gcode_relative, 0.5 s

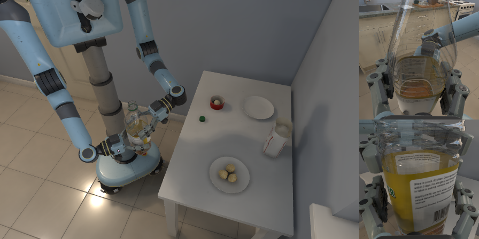R 484 54 294, 6 100 0, 100 -6 3, 103. L 483 18 350, 19 -96 -22, -98 -20 1, 75. Camera 1064 -95 1075, -57 31 -76, 48 88 0

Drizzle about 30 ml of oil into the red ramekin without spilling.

T1 G91 G1 X1.8 Y-5.9 Z1.0 A-0.2 B0.7 C0.0 S104.0
T2 G91 G1 X0.0 Y0.0 Z0.0 A0.0 B0.0 C0.0 S65.6
